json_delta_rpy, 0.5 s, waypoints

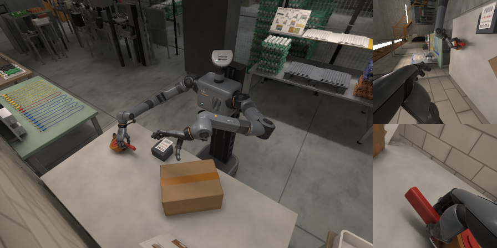R 671 -352 79, -7 20 -98, 94 34 1, 16, tips 20 33 123, 25 67 125, 6 63 125, -14 59 120. L 695 139 430, 77 -13 -62, 10 99 -8, 96, tips 17 37 106, 32 -130 106, 6 -131 107, -20 -131 104. Base. Camera 1058 629 1154, -53 -50 -68, -66 75 -4

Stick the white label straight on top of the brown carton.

{"right": {"position": {"x": 0.0, "y": 0.9, "z": -44.4}, "rotation": {"roll": -11.4, "pitch": -4.5, "yaw": 3.0}, "grip": 0.01, "thumb": {"thumb_x": -1.9, "thumb_y": 24.0, "thumb_z": -9.1}, "index": {"index_x": -2.1, "index_y": -22.6, "index_z": -8.6}, "middle": {"middle_x": 0.0, "middle_y": -3.0, "middle_z": -0.5}, "ring": {"ring_x": 0.0, "ring_y": -1.5, "ring_z": -0.4}}, "left": {"position": {"x": -0.1, "y": -0.1, "z": 0.1}, "thumb": {"thumb_x": 0.1, "thumb_y": 0.4, "thumb_z": -0.4}, "index": {"index_x": -0.2, "index_y": 0.0, "index_z": -0.1}, "middle": {"middle_x": 0.0, "middle_y": 0.7, "middle_z": 0.7}}}
